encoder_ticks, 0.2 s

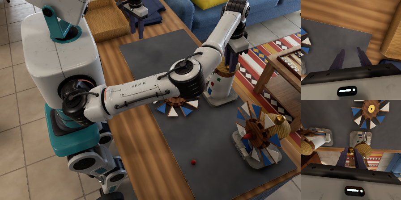R joints 111 22 -101 59 -80 89 -137, 627 -182 1097, 19 -2 -98, 12 99 0, 27. L joints 108 64 -105 114 97 -88 -111, 410 300 980, 0 0 -100, -34 94 0, 50. Torso joints 381. Base. Camera 78 -693 1770, 23 56 -79, 92 -38 -1
3306,2294,903,2715,1140,3066,486,27,3274,2778,852,3344,3156,1048,781,50,381,0,0,2048

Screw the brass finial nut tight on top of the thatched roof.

3286,2172,916,2540,1140,3073,388,24,3274,2779,852,3344,3156,1049,780,50,381,0,0,2048
